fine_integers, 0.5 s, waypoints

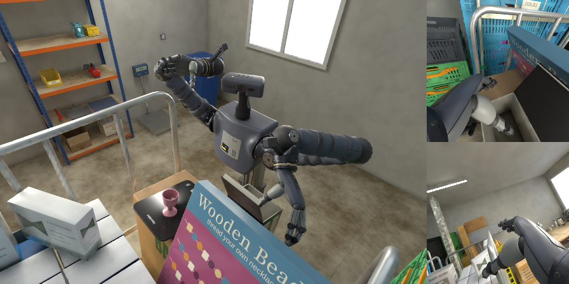R 396 -3 1767, 81 56 -17, 55 -64 53, 96, tips 15 -12 123, 21 106 124, 4 106 125, -13 107 122, -28 104 102. L 470 468 1547, 64 -8 -76, -7 -100 4, 96, tips 15 12 123, 21 -106 124, 4 -106 125, -13 -107 122, -28 -103 103. Camera 820 633 2071, -54 -58 -60, -74 67 1
39596,-315,176688,-19854,-13211,-20117,9600,1495,-1211,12304,2140,10557,12421,371,10596,12540,-1291,10658,12153,-2797,10446,10215,47016,46834,154692,28887,-821,10583,9600,1526,1248,12293,2094,-10578,12418,430,-10619,12509,-1268,-10708,12152,-2780,-10344,10275

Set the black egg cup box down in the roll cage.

39582,-313,176692,-19853,-13211,-20118,9600,1448,-1182,12299,2195,10572,12436,397,10624,12584,-1285,10663,12148,-2842,10457,10222,42028,46511,159167,28886,-821,10588,9600,1534,1245,12308,2169,-10526,12405,366,-10554,12472,-1264,-10702,12156,-2825,-10473,10176
